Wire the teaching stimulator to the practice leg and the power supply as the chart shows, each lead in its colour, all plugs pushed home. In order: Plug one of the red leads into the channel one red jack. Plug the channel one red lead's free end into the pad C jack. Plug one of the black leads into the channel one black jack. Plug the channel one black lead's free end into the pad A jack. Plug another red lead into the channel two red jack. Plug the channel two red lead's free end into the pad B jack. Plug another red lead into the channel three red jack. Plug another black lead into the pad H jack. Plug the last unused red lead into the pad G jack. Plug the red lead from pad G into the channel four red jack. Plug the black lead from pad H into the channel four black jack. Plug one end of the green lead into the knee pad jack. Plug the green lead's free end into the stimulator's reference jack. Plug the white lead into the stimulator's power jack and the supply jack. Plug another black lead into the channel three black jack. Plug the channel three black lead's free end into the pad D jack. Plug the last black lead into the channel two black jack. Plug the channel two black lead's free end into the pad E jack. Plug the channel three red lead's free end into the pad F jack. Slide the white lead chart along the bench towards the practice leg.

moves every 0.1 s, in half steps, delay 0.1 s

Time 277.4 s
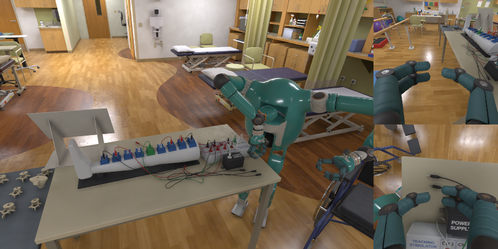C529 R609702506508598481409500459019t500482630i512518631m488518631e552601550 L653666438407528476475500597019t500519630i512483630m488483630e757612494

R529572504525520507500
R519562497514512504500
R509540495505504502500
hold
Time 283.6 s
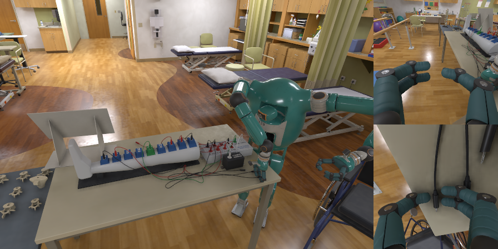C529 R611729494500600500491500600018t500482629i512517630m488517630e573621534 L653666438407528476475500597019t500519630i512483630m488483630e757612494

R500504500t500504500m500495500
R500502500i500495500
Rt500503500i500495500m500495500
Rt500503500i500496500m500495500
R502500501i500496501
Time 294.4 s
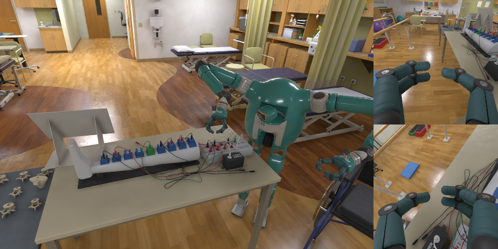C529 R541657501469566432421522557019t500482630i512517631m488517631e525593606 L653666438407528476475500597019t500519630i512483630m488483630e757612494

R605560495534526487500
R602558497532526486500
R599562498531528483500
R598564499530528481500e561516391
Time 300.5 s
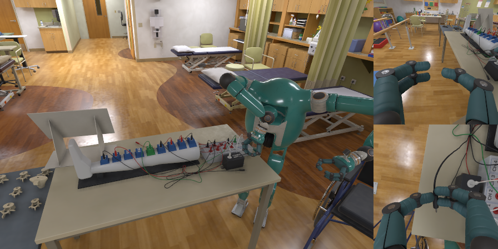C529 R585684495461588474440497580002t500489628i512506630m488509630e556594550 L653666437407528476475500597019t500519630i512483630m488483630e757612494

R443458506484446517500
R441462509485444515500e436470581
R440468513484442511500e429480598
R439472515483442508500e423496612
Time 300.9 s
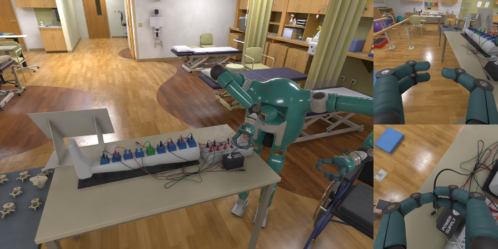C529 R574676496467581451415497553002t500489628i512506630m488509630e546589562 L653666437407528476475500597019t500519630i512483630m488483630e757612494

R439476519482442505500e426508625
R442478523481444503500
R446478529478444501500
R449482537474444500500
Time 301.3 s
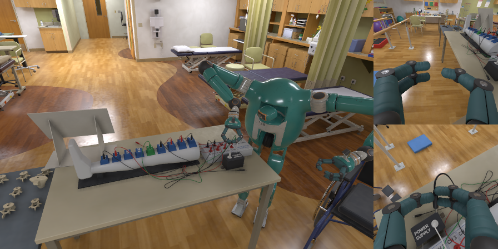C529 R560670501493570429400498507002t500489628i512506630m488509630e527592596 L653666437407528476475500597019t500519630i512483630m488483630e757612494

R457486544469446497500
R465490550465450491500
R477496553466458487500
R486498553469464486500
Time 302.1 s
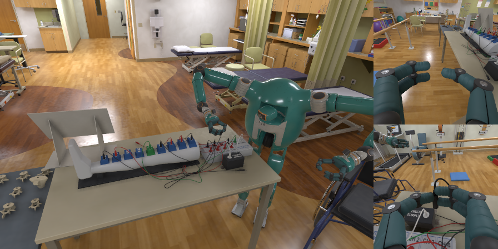C529 R553668523547529417413503452002t500489628i512506630m488509630e523609633 L653666438407528476475500597019t500519630i512483630m488483630e757612494

R515522585459478473500
R520534594462490477500
R524546600468506484500e496532505
R529554589485526495500
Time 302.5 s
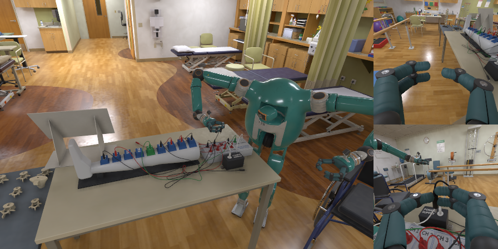C529 R556674542558496419419503442002t500489628i512506630m488509630e523616636 L653666437407528476475500597019t500519630i512483630m488483630e757612494

R529564569498542504500
R525578552506544507500t500518488i500485491m500485491
R518588538508534508500
R510578522504520506500
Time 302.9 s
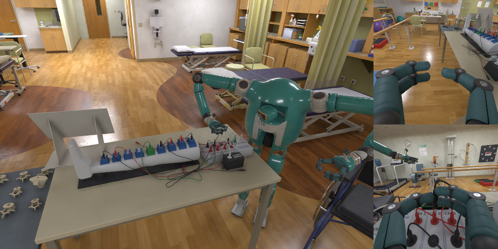C529 R561689557533496406406500467002t500489629i512506630m488509630e523622639 L653666438407528476475500597019t500519630i512483630m488483630e757612494

R505558509501510503500e492552474
R503532503e495528482
Re499508493
hold
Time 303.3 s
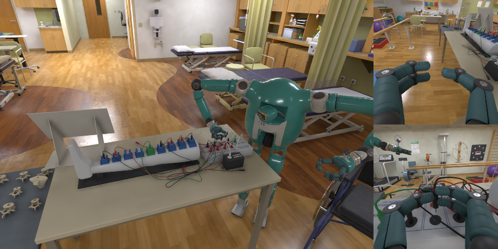C529 R562699559527497404404499473002t500489629i512506630m488509631e521633634 L653666437407528476475500597019t500519630i512483630m488483630e757612494

R500500500502500501500
R500502500
hold
hold
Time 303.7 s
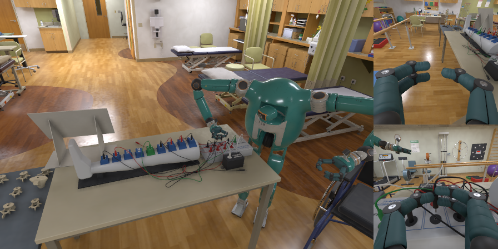C529 R562700559527498404404498473002t500489629i512506630m488509631e521633634 L653666437407528476475500597019t500519630i512483630m488483630e757612494

hold
R504500491502500496500
R505504483504500495500
R505514485
R502522495
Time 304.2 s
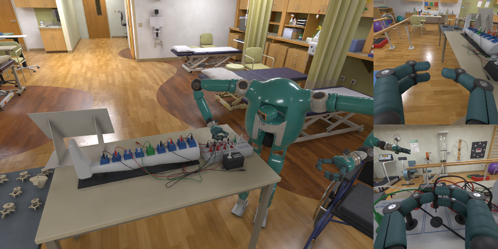C529 R563700557527499404404501473002t500489629i512506630m488509631e521633633 L653666438407528476475500597019t500519630i512483630m488483630e757612494

R499518502
R497512507
R497506516
R497502527
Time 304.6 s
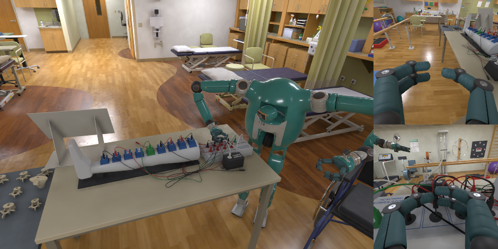C529 R563704557527499404404501473002t500489629i512506630m488509631e520637632 L653666438407528476475500597019t500519630i512483630m488483630e757612494

R495500537
R493500545
R494500548
R495500546
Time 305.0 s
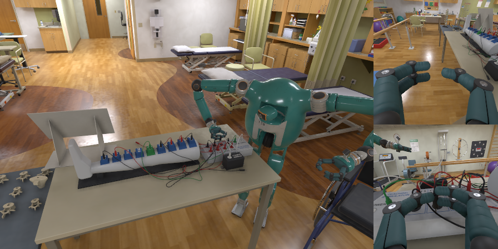C529 R562704566527499404404501473002t500489629i512506630m488509631e521635635 L653666437407528476475500597019t500519630i512483630m488483630e757612494

R496494535
R499488517
R502478495
R504474471
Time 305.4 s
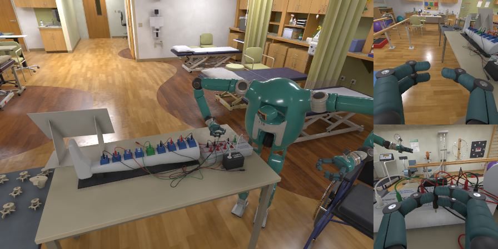C529 R561702572527500404404501473002t500489629i512507630m488509631e522632639 L653666438407528476475500597019t500519630i512483630m488483630e757612494

R505482454
R504494447e492506474
R505506454
R505514469
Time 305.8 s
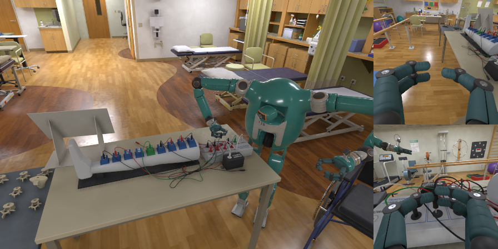C529 R562699562527499404404501473002t500489629i512506630m488509631e522631637 L653666438407528476475500597019t500519630i512483630m488483630e757612494

R502510486
hold
hold
hold
R499502502497500501500
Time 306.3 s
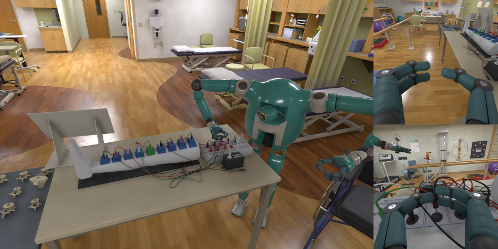C529 R563701559527499404404501473002t500489629i512506630m488509631e521634634 L653666438407528476475500597019t500519630i512483630m488483630e757612494

R499506502496500500500
R500508500496500500500
R500508500497500503500
R500510500497500501500
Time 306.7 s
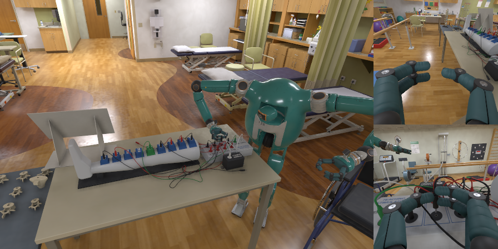C529 R563702559527497404404500473002t500489629i512506630m488509631e521636633 L653666438407528476475500597019t500519630i512483630m488483630e757613494

R501510498
R502510496
R502508496
R501508498
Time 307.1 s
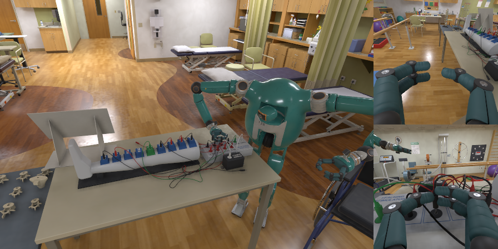C529 R563704559527496404404499473002t500489629i512506630m488509631e520638632 L653666438407528476475500597019t500519630i512483630m488483630e757613494

R501508498
R501508498
R500508500
hold
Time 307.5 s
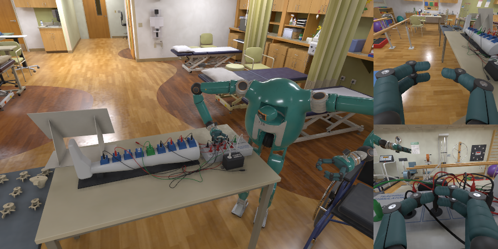C529 R563706558527496404404499473002t500489629i512506630m488509631e520640631 L653666438407528476475500597019t500519630i512483630m488483630e757612494

hold
hold
R499508502
R499514502
R499516502
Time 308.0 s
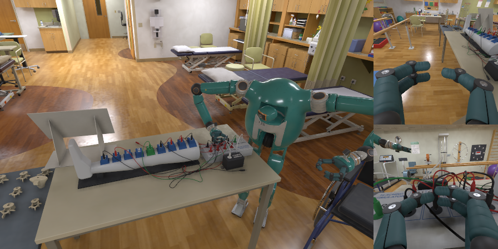C529 R563707559527496404404499473002t500489629i512506630m488509631e521641631 L653666438407528476475500597019t500519630i512483630m488483630e757613494

R499518502
R498520504
R499518502
R499518502502500501500
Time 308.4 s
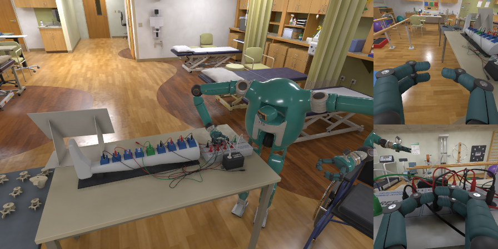C529 R563708559527495404404499473002t500489629i512506630m488509631e521643630 L653666438407528476475500597019t500519630i512483630m488483630e757613494

hold
hold
R497506501502500501500t500516489i500487492m500486492
R498508504t500507495i500496496m500495496
R499506502502500501500t500497500i500507499m500505499
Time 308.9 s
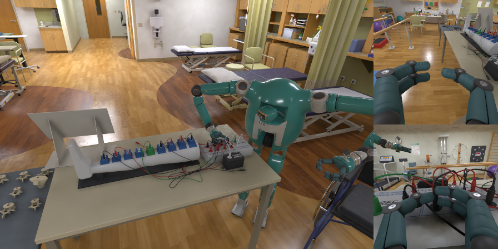C529 R563708559527495404404499473002t500489629i512506630m488509631e521643630 L654667438407528476475500597019t500519630i512483630m488483630e757613494

R498502505t500493501i500511500m500508500
R492492523t500492501i500511501m500508500
R489474539502498496500t500494500i500506501m500505500
R489442539508496492500t500498500m500502500
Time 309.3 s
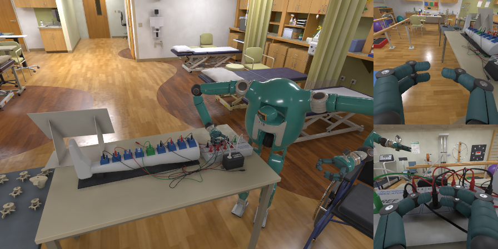C529 R562707562527496404404499473018t500482630i512517631m488517630e521639633 L653666437407528476475500597019t500519630i512483630m488483630e757612494

R491410525513492490500
R495394491516490488500t500501500
R495392456520490489500
R489406425522494494500
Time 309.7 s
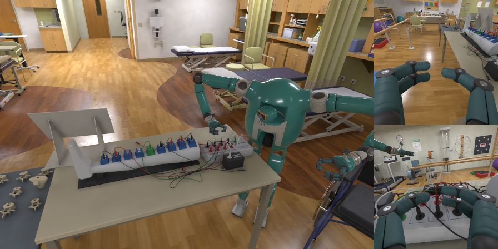C529 R560691565531503405405508469020t500481630i512518631m488518630e524620643 L653666438407528476475500597019t500519630i512483630m488483630e757612494

R483424405523498501500
R479442393524500506500
R475454387522500510500
R478464381523500512500
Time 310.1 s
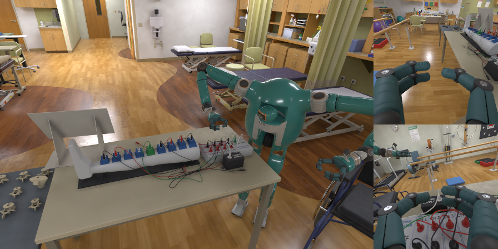C529 R557674546533519408406513469019t500482629i512518631m488518630e531607649 L653666438407528476475500597019t500519630i512483630m488483630e757612494

R481474383526502516500
R493486405526500516500
R504498430525498513500
R506504441525498513500
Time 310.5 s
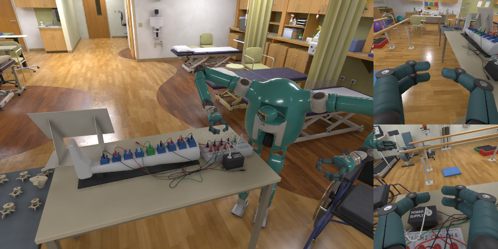C529 R554668520529542414405508471019t500482629i512518631m488518630e523609634 L653666437407528476475500597019t500519630i512483630m488483630e757612494

R513510445529496515500e486464411
R536524448537492520500e492462394
R556540452546490524500
R565554465552490525500
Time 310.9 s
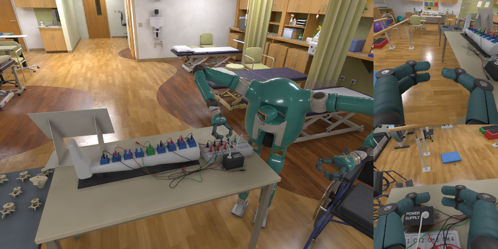C529 R560673509525565429405503469019t500482629i512518631m488518630e522602610 L653666438407528476475500597019t500519630i512483630m488483630e757613494

R573554477552492525500
R580556487551494522500
R584556497552498521500e559482351
R586556507553502519500e574488356
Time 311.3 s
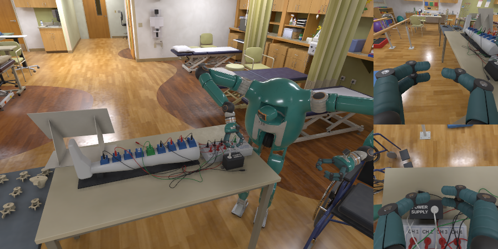C529 R573684505516588456407499464019t500482629i512518631m488518630e527599587 L653666438407528476475500597019t500519630i512483630m488483630e757612494

R584560513551504518500
R573568519544506515500
R558572523535506511500
R532566523521502507500
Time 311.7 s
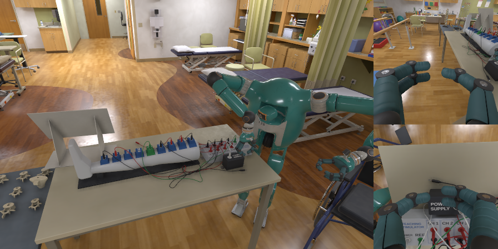C529 R592700509502600495406500467019t500482629i512518631m488518630e546603554 L653666437407528476475500597019t500519630i512483630m488483630e757612494

R512550516508500501500
R503526508
R499508502500500500500
hold
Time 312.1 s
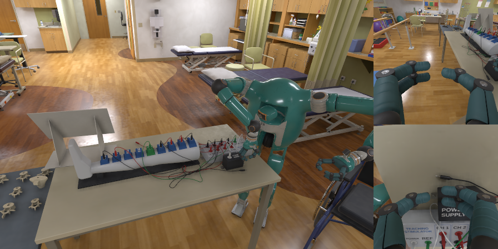C529 R595709512500600501405500468019t500482629i512518631m488518630e548607551 L653666438407528476475500597019t500519630i512483630m488483630e757612494

hold
R498520490498506499500
R495544482498510499500e509526484
R496566489498512499500
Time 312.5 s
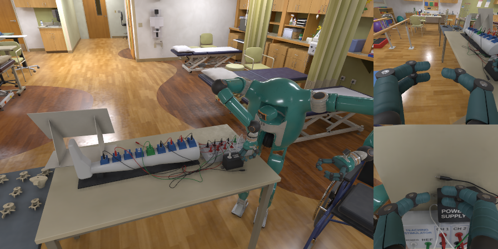C529 R594712511500600501404500471019t500482629i512518631m488518630e549610549 L653666438407528476475500597019t500519630i512483630m488483630e757612494

R497574497498512499500
R500564500
R500546500
R502526501
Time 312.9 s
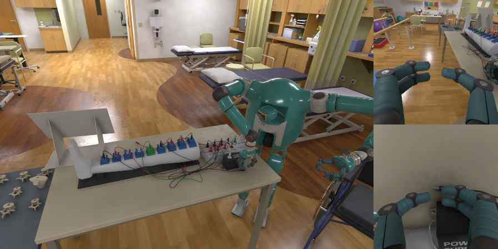C529 R594725510500600500403500476019t500482629i512518631m488518630e550618547 L653666437407528476475500597019t500519630i512483630m488483630e757612494

hold
hold
hold
hold
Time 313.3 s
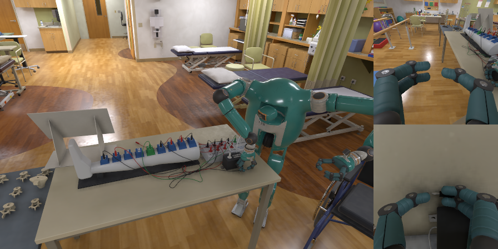C529 R594728510500600500403500476019t500482629i512518631m488518630e550621546 L653666438407528476475500597019t500519630i512483630m488483630e757612494

R498500499500502500500
R498502499
hold
R502502501
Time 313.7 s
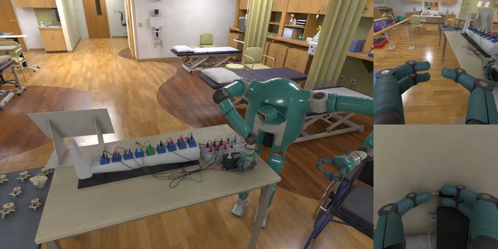C529 R594728510500600500403500477019t500482629i512518631m488518630e550621546 L653666438407528476475500597019t500519630i512483630m488483630e757612494

R502502495
R503502484m500499500
R503502473i500499500m500500501
R505502467m500500501
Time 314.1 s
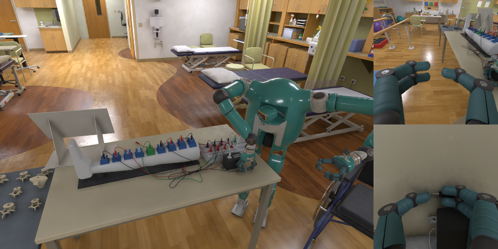C529 R594728509500600500403500477019t500482629i512518630m488517630e551621546 L653666438407528476475500597019t500519630i512483630m488483630e757612494

R505502467
R505502469
R503502479
Rm500501502
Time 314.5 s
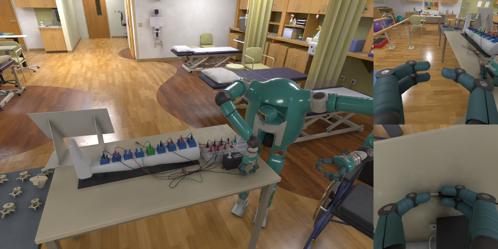C529 R595728502500600500403500477018t500482629i512517630m488516630e554624543 L653666438407528476475500597019t500519630i512483630m488483630e757612494

Ri500500501
Rm500502502
R500500500
R501488498500506500500i500501500
